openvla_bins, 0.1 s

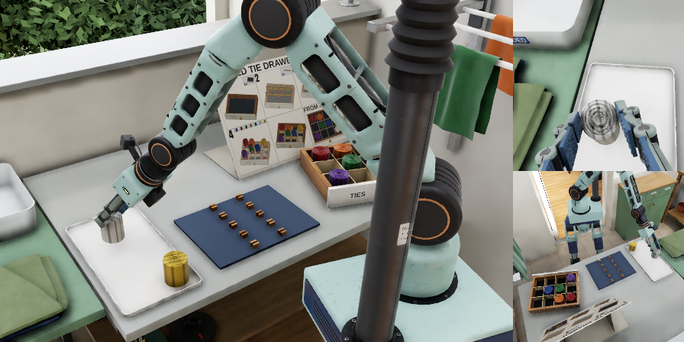R -310 90 1202, -56 48 67, 52 -43 74, 45. Base. Camera 816, 1 -86 -51

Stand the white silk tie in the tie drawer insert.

142 117 131 128 134 132 78 128 128 128
